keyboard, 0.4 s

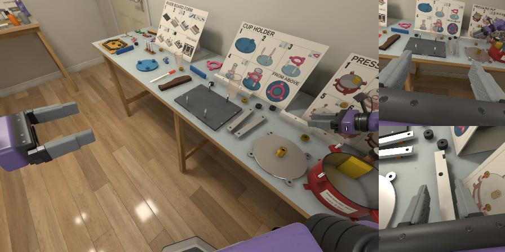R 511 485 454, -57 57 60, 73 1 69, 42. L -234 253 231, 75 20 64, 65 2 -76, 94. Base. Head -16 49. Camera 548, 0 75 66, 100 0 0

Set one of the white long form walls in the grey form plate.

R> d1 f19 w1 q1
